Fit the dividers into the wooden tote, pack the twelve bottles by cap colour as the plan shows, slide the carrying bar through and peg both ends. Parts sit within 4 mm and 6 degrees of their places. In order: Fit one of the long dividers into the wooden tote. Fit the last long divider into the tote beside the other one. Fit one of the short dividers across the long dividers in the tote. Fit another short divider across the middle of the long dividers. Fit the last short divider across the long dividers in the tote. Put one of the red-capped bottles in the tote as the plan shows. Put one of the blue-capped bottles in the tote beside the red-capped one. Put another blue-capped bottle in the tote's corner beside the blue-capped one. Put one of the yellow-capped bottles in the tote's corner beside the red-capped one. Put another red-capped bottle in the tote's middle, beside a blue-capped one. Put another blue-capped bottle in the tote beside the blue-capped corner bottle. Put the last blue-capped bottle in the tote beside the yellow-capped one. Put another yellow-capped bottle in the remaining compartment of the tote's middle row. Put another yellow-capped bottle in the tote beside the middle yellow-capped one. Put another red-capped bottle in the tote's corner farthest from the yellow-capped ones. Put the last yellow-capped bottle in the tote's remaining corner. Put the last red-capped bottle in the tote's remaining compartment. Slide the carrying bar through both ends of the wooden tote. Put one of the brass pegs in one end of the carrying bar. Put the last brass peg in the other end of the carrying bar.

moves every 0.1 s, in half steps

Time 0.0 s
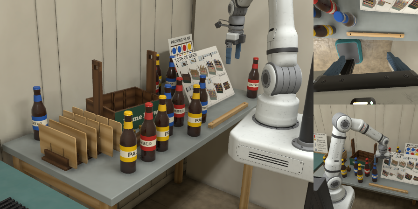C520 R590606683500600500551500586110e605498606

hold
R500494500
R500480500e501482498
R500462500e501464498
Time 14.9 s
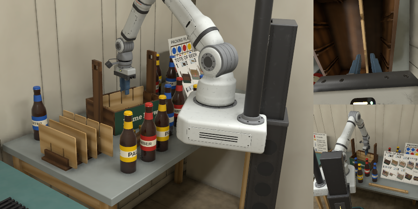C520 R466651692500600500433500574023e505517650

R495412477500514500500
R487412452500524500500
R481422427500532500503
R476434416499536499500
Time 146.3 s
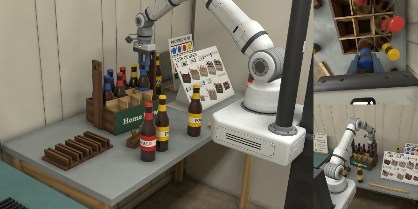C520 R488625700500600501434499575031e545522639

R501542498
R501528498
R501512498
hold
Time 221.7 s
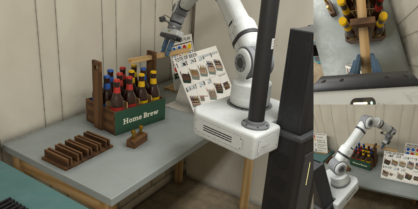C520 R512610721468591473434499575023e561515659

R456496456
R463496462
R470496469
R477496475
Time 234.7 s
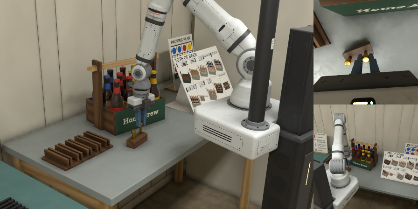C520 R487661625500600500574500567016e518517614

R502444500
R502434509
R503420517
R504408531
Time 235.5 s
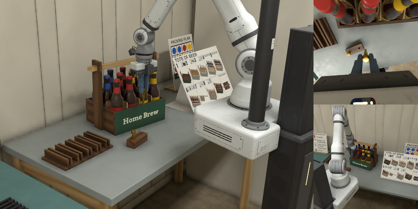C520 R489630638500600499574501567016e541498613

R509418575
R510422580
R512424582
R511424584
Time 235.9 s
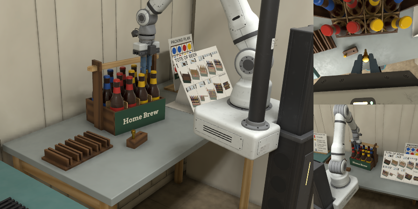C520 R492611656500600499574501567016e550494615

R511428584
R510430588
R512432588
R512434590
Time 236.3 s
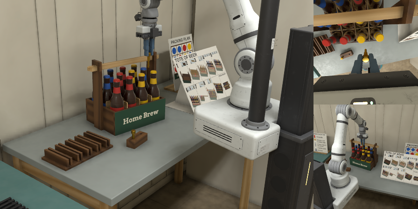C520 R494597674500600499574501567016e555493619

R512436592
R511440594
R513444597
R515450597
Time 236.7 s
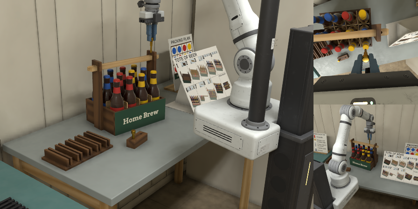C520 R497585693500600499574500567016e555496627

R513460595
R511480584
R509502567
R506522540
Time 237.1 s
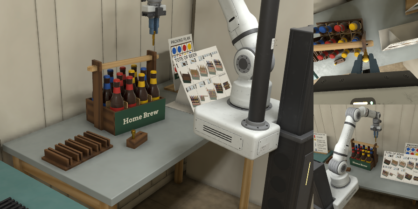C520 R499582709500600499574500567016e553501636

R503530517
R501522504
hold
hold
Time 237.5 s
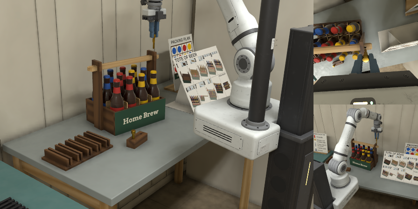C520 R499586710500600500574500567016e553503639

hold
R501512496
R499526494
R499532496
R500528498
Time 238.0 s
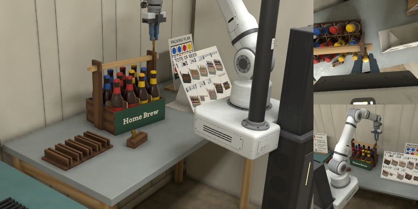C520 R499590710500600500574500567016e552504639

R502524498
R502520498
R502518502
R502518502
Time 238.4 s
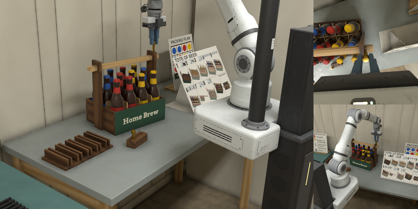C520 R499594710500600500574500567016e551504640

R502522500
R502524500
R500524500
R500522500
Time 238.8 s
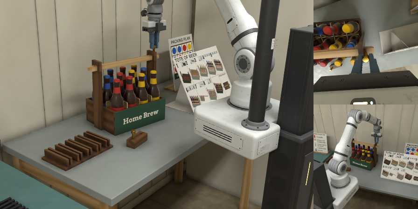C520 R500599710500600499574500567016e551506641

R500514500
hold
hold
R500502500500500500514
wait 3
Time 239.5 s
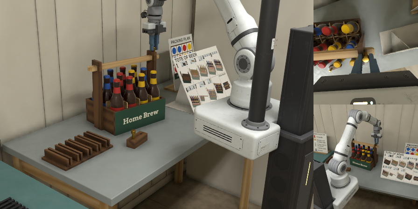C520 R500601710500600500574500567016e550506641

hold
hold
hold
hold
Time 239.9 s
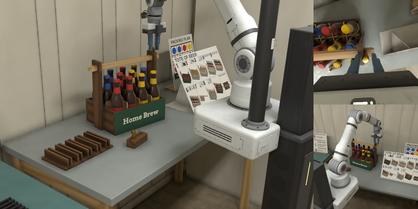C520 R500601710500600500574500567030e550506642

R502488498
R502466500
R500450492
R495448476
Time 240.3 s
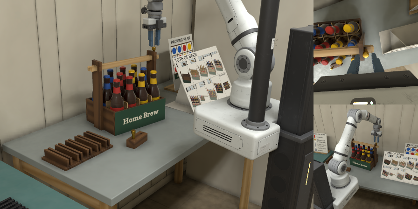C520 R500594709500600500574500567030e551504640

R490464451
R485486425
R481510404
R479526394
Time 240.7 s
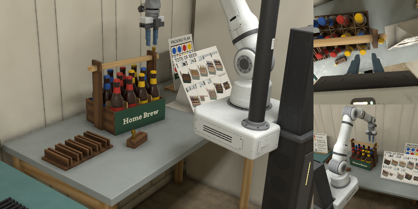C520 R496593693500600500574500567030e553499631

R480538392500500500503
R479544394
R481548396
R480550398
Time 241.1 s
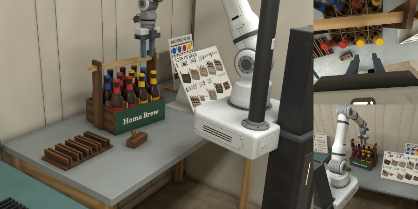C520 R492602671500600501574500567033e552495621

R480552398
R480556400
R482558400
R481560402
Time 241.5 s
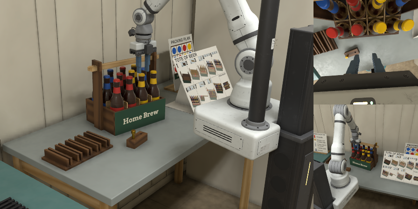C520 R488612653500600501574499567033e549495615

R481562404
R481566406
R482570408
R484574411
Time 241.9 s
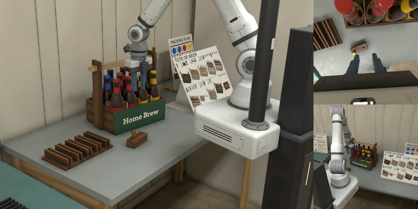C520 R484628632500600501574499567033e540498610

R485578415
R486582421
R487584434
R491586447
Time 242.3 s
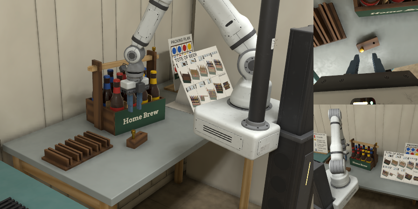C520 R481645617500600500574499567033e528505605

R493576464
R496560481
R500538492
hold
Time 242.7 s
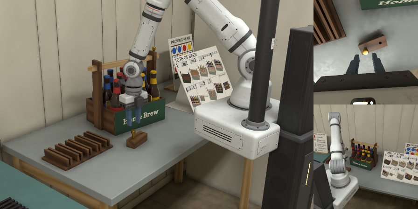C520 R480656613500600500574500567033e518513604

hold
R500498500
hold
R498508500
R498522500
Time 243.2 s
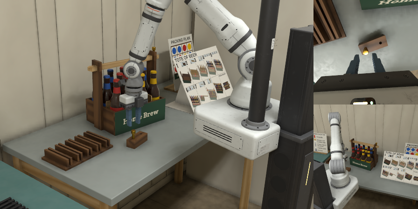C520 R480657613500600500574500567033e518514604

R500534500
R500536500
R500532500
R500528500
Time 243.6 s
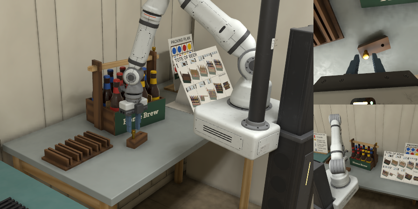C520 R480663613500600500574500567033e513519605

R502520500
R502510500
R500502500
hold
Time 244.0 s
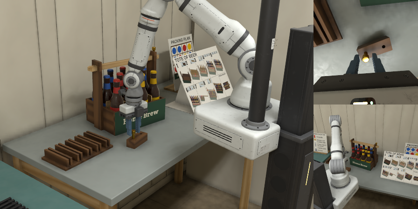C520 R480666613500600500574500567033e512521606

R500500500500502500467
hold
R500500500500500500500
hold
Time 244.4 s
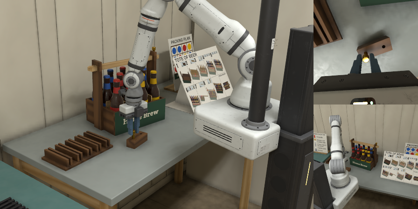C520 R480666613500600500575500567017e512521606

hold
hold
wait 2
R500478500
R500458500
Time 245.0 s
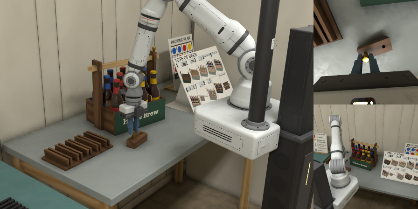C520 R480665613500600500575500567016e513520606

R500444500
R500440500
R493426505
R487410512
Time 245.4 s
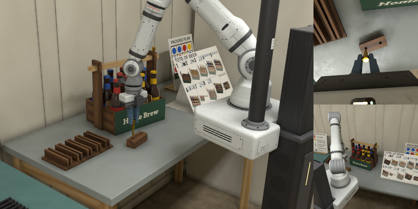C520 R480655613500600500575500567016e520511604

R479398520
R470394526
R462396535
R457398540
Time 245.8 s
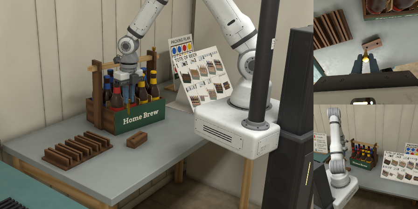C520 R474631618500600500575500567016e532502604

R454400544
R450402545
R447406548
R445410550
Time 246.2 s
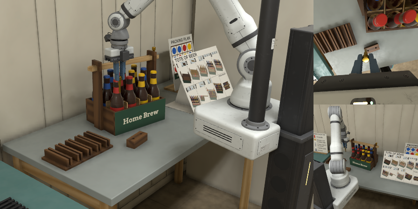C520 R464611628500600500575500567016e536499606

R442412551
R440412553
R439416557
R439420559
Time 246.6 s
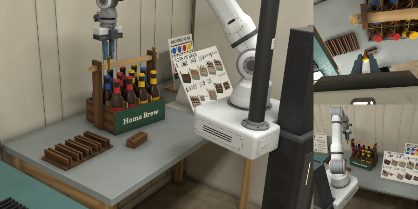C520 R454595637500600500575500567016e534502609

R437428558
R437440556
R445466550
R455492540
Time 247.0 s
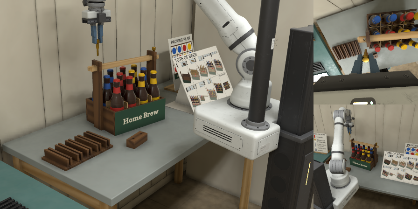C520 R441581649500600500575500567016e525510615

R472518525
R487530512
R497524504
hold
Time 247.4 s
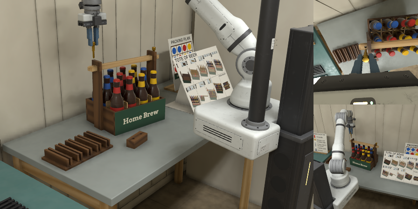C520 R436585654500600500575500567016e521515618

hold
hold
R500512498
R501526496
R501534496
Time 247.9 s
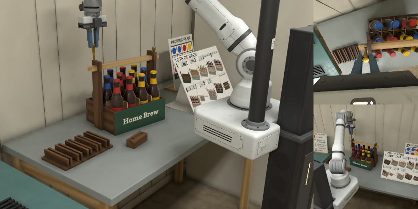C520 R436588653500600500575500567016e521515618

R500532498
R500526498
R500522498
R502518500
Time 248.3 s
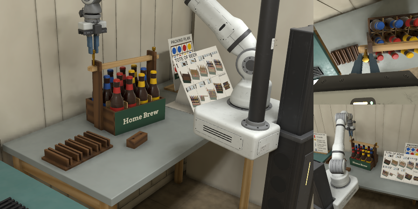C520 R436593653500600500575500567016e520516618

R504520503
R502522502
R500524500
R502524500
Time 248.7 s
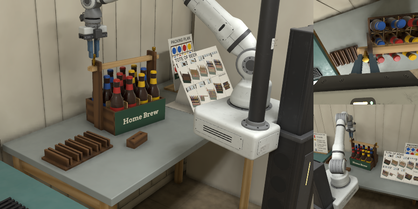C520 R436598653500600500575500567016e519517619

R502522498
R500514500
R500504500
hold
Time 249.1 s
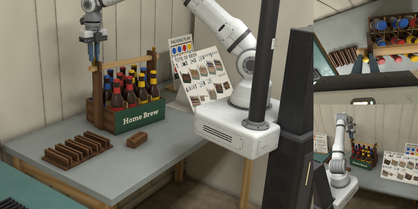C520 R436601653500600500575500567016e519517619

hold
R500502500500500500514
hold
hold
hold
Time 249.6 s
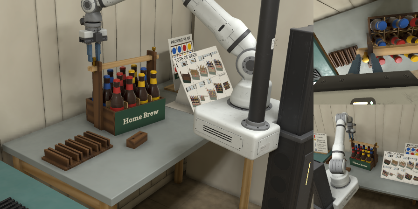C520 R436601653500600500575500567030e519518619

hold
hold
R500490500
R500472500
